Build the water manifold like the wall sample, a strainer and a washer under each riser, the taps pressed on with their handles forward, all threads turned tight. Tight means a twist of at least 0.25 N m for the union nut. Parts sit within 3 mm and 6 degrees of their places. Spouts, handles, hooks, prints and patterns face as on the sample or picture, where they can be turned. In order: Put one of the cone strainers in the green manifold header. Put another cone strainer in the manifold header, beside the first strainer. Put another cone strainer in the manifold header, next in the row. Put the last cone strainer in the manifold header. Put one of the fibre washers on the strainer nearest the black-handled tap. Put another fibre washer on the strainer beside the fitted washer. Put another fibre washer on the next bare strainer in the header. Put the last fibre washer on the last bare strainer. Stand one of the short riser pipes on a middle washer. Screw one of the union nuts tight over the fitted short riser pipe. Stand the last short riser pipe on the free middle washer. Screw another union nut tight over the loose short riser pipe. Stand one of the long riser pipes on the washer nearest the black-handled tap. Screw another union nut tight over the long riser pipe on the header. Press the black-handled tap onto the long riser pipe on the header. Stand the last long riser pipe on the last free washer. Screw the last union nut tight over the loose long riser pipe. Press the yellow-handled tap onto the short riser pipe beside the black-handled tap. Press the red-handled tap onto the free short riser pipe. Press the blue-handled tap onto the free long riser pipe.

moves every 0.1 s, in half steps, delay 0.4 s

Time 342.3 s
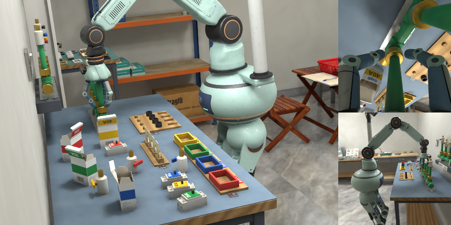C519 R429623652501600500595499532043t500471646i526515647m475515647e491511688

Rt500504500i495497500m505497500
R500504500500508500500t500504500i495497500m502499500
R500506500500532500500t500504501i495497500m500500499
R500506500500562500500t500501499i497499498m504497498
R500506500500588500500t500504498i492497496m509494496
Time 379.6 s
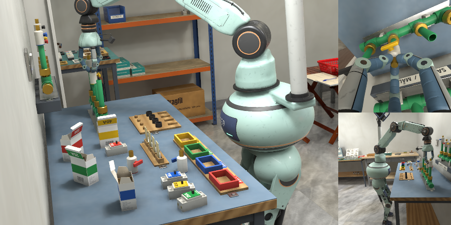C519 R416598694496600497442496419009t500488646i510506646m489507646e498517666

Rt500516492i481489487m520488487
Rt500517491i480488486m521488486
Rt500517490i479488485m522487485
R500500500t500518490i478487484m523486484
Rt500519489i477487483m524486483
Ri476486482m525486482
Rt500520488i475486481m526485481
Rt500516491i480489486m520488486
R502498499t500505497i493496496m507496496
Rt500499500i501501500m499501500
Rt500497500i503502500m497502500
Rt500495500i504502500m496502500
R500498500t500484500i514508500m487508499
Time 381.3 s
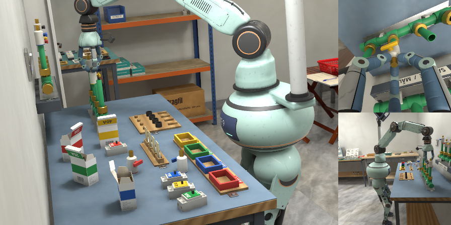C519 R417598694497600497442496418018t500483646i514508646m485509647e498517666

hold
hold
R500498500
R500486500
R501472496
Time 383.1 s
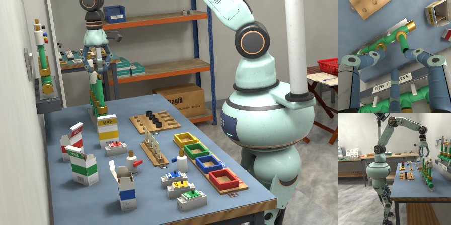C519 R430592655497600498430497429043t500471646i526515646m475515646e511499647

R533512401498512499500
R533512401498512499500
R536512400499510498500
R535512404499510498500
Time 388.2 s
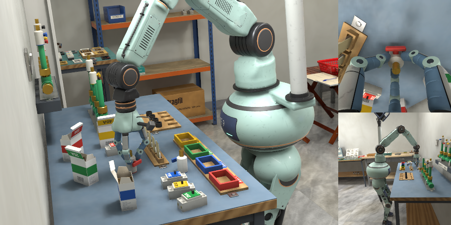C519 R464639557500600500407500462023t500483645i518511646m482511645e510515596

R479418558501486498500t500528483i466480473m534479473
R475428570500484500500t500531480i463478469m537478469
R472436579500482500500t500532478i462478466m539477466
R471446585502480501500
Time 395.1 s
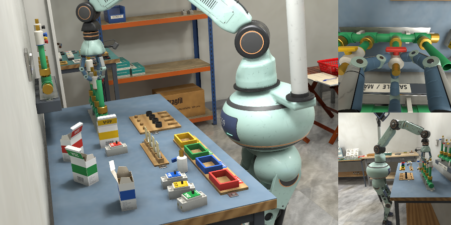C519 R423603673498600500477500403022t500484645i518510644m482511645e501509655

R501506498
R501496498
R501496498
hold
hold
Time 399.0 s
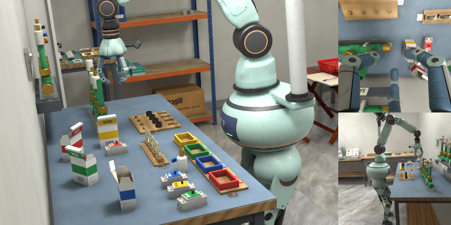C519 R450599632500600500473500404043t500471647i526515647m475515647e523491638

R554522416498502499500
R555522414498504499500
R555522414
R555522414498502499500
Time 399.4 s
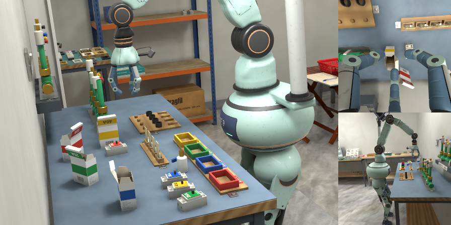C519 R462604613499600500471500404043t500471647i526515647m474515647e528489631

R554522416498502499500
R555522414499502498500
R555522414499504498500
R553524413
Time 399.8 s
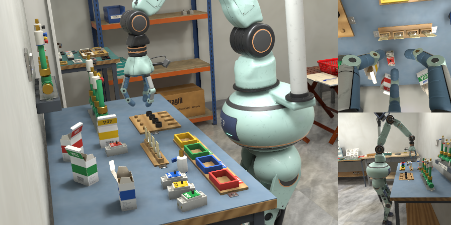C519 R474609594499600500469500405043t500471647i526515647m475515647e531489625

R552522415498502499500
R555522414498502499500
R554524418498502499500
R546532428498502499500
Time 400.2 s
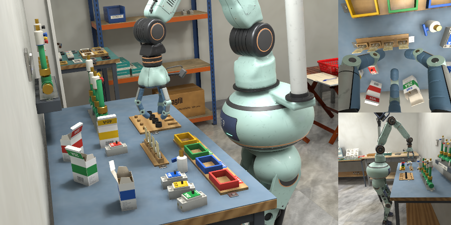C519 R486614575500600500466500406043t500471647i526515647m475515647e533490616

R532536447
R517534472
R505526491
hold
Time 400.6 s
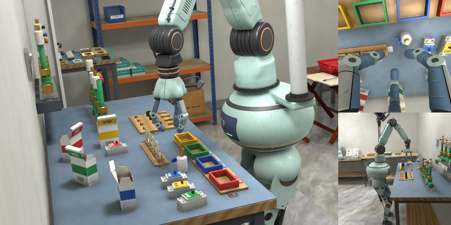C519 R498619557500600500465500406043t500471647i526515647m475515647e534493606

hold
R500500500
hold
R500504500500502500500
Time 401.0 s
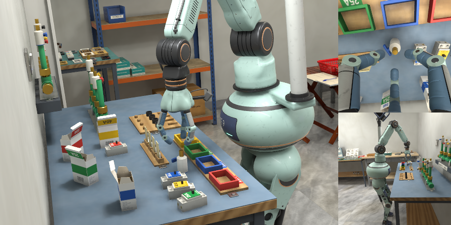C519 R501626551500600500465500406043t500471647i526515647m475515647e533497599

R501514498
R502528499500502500500
R502544499500502500500
R501550498500502500500
R501544498
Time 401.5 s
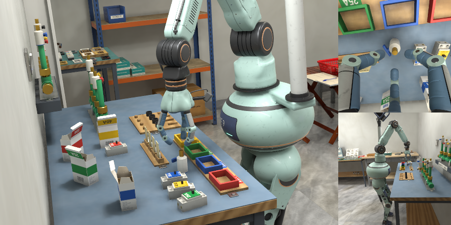C519 R501626551500600500464500407043t500471647i526515647m475515647e533498599

R500534500
R500522500
R500514500
hold
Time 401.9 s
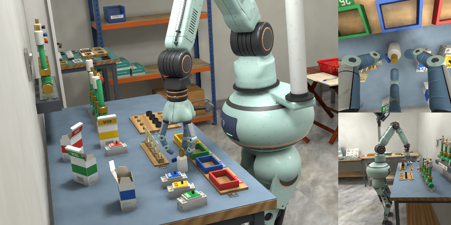C519 R502634551500600500463500407043t500471647i526515647m475515647e530502594

hold
hold
Rt500505500i495497500m505497500
hold
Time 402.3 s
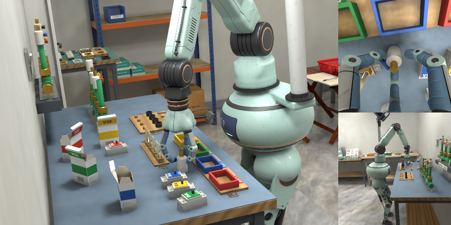C519 R502640551500600500463500407043t500471647i526515647m475515647e528505591

Rt500505500i495497500m505497500
Rt500505500i495497500m505497500
Rt500505500i495497500m505497500
Rt500503500i495497500m505497500
Rt500504499i495497498m505497498
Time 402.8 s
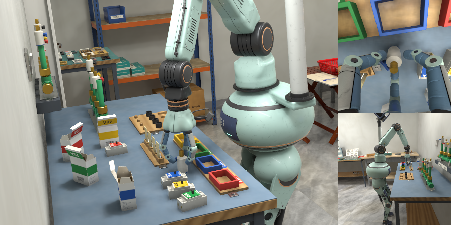C519 R501640551500600500463500407035t500475647i522513647m478513647e528505591

Rt500518491i478487486m522487486
Rt500530482i465480472m536479471
Rt500530481i465480472
R500496500t500525485i470483478m531482477
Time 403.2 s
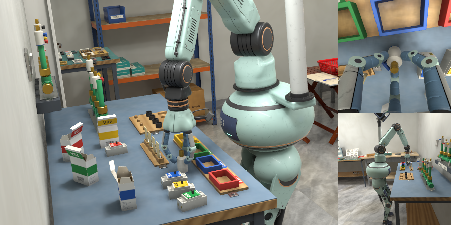C519 R501640551500600500463500407027t500478647i518511648m481511648e528505591

R500486500t500524486
R499472504500502500500m531481477
R492452512500506500500
R482438526500514500500
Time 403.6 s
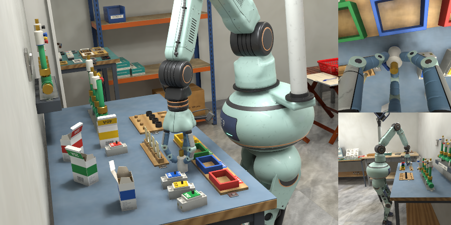C519 R502640551500600500463500407023t500481646i516510646m483510646e528505591

R468432545500524500500
R458438558500532500500t500527484i466481474m534479473
R452450565502538501500t500530481i463479469m537477468
R451462567502538501500t500533478i461477464m540475463
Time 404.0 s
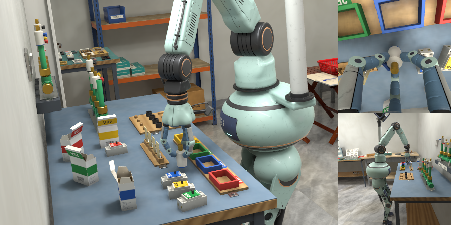C519 R501634552500600500461500408023t500481646i516510646m483511646e530502595

R448468568500538500500
R450470569500538500500
R450468569502538501500
R451468567502538501500
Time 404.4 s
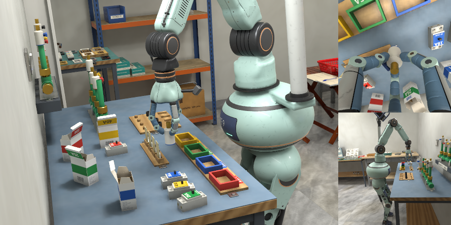C519 R492621564500600499441499419023t500481646i516510646m483510646e531494607

R451470567502538501500
R449470566502538501500
R449468566500538500500
R450468569500538500500
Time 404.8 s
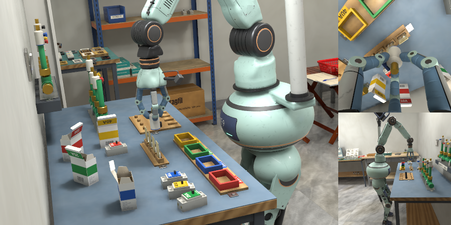C519 R481613579500600499420499440023t500481646i516510646m483510646e531491617

R451470567502536501500
R450468569502538501500
R450468569502538501500
R451468567502538501500
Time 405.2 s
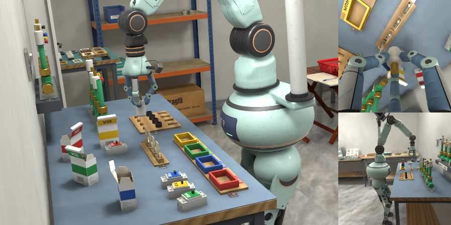C519 R470606594500600499406500466023t500481646i516510646m483510646e530489624

R451470567500538500500
R451470567500538500500
R451470567502536501500
R450468569502538501500
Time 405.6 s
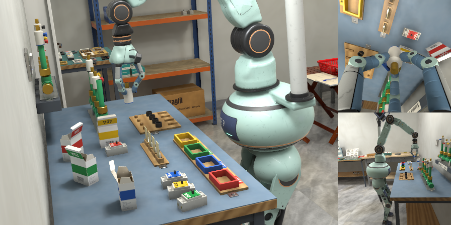C519 R459599609500600500400500494023t500481646i516510646m483510646e528489630

R450470569502538501500
R449470566502538501500
R452470565501536502500
R452470565499536502500
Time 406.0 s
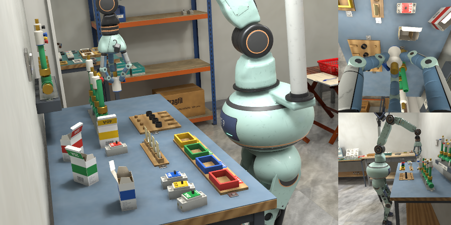C519 R448593623500600499403500523023t500481646i516510646m483510646e525491635

R456472562500534500500
R464480552502528501500
R476494532502518501500
R487504517500510500500
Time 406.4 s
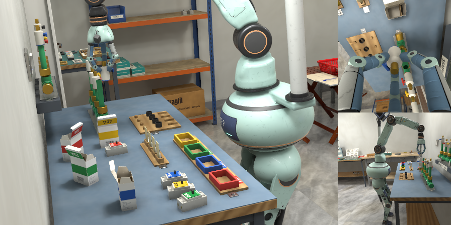C519 R437586638500600500413500550023t500481646i516510646m483510646e519494639

hold
hold
R501500498502500501500t500531480i462478467m539475464
Rt500526485i467482475m534478473
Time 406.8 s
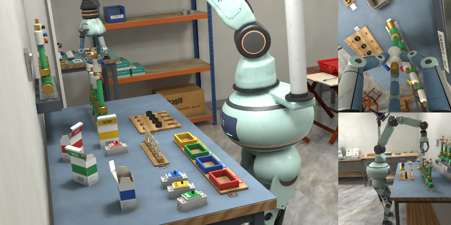C519 R430582649500600500425500567023t500481646i516510646m483510646e513497643

R500500500t500523487i470483478m530480476
R499502502
R501506502t500524487
R503508503
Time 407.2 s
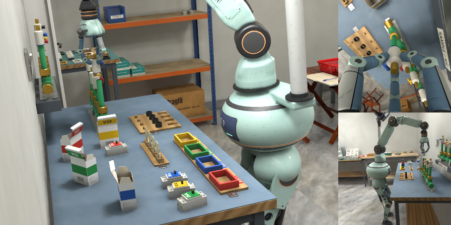C519 R429582650500600500427500568023t500481646i516510646m483510646e512498644

R503508503
R502510501
R502510501
R500510500
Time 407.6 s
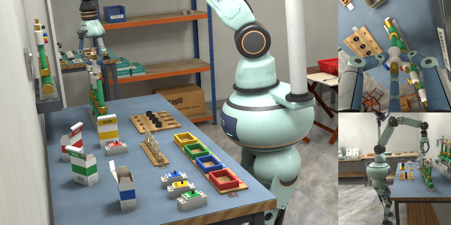C519 R429583650500600500427500568023t500480646i516510646m483510646e512498644

R500510500
R500510500
R500510500
R500510500
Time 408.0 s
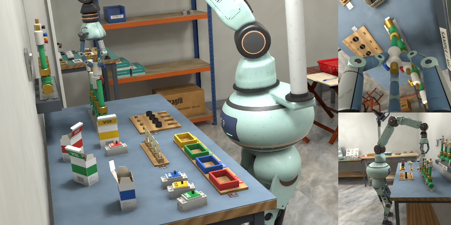C519 R429585651500600500427500568023t500480646i516510646m483510646e512498644

R500510500
R500508500
R500508500
R500510500
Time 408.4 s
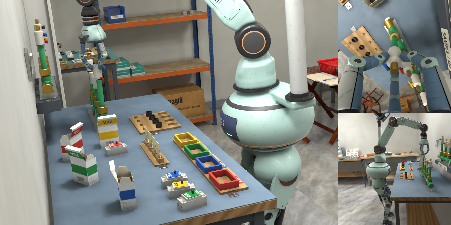C519 R429587651500600500427500568023t500480646i516510646m483510646e512499644

R500510500
R500510500
R500510500
R500510500
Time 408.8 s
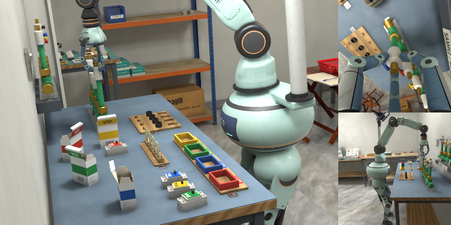C519 R429589651500600500427500568023t500480646i516510646m483510646e511499644

R500508500
R500508500
R500510500
R500508500
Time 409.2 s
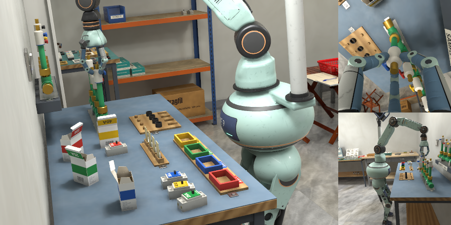C519 R429592651500600500427500568023t500480646i516510646m483510646e510500644

R500500500t500526486i469482477m532479475
Rt500527484i467481474m534478472
hold
hold
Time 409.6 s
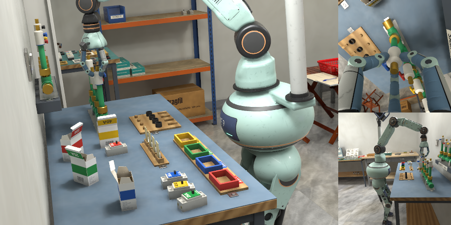C519 R429594651500600500427500568023t500480646i516510646m483510646e510500644

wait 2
R500506500t500525486i470482478m532480475
R500512500t500524487i471483479m531480477
R500516500t500526486i469482477m532479475
R500522500t500529483i465480473m535477470
R500528500t500532480i463479468m538476465
R500532500t500534478i461477465m540477464
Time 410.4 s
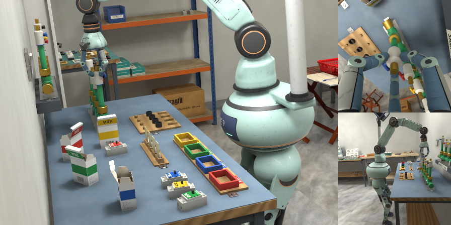C519 R429594651500600500427500568023t500480646i516509646m483510646e510500644

R500536500t500533478
R500540500m540477465
R500540500499500498500
hold
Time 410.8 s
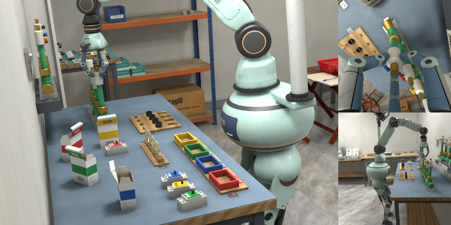C519 R429594651499600501427499568023t500481645i516510645m483510646e510500644

R498528499
R498516499
R500506500
R500496500
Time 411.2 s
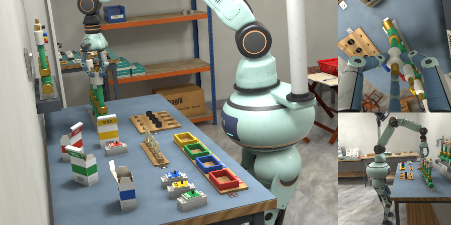C519 R429595651499600500427499568022t500482644i516510645m483511645e510500644

R500496500
R500496500t500531481i463478468m538477468
Rt500531480i463478467m539477467
Rt500533479i461477465m540476465
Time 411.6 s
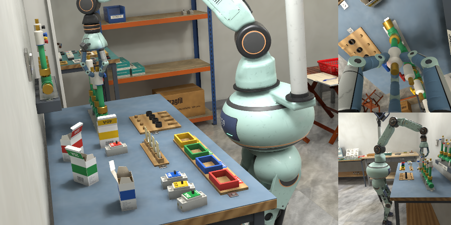C519 R429594651500600500427500568023t500481645i516510645m483511646e510500644

hold
Rt500533478
hold
hold
R500500500
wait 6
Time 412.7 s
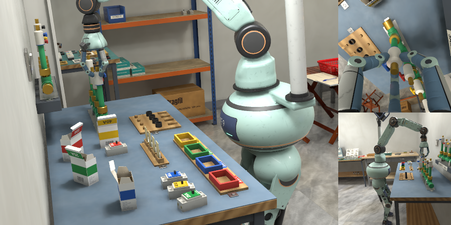C519 R429594651500600500427500568023t500481645i516509646m483510646e510500644

hold
Rt500525486i470483478m531482478
R500498500t500508497i490494496m510494496
Rt500499500i501500500m499500500
R500498500t500497500i502501500m498501500
Rt500495499i505503499m496503499
Rt500483500i516509500m486508500
Rt500485501i514508500
Rt500491501m491505500
Ri503502500
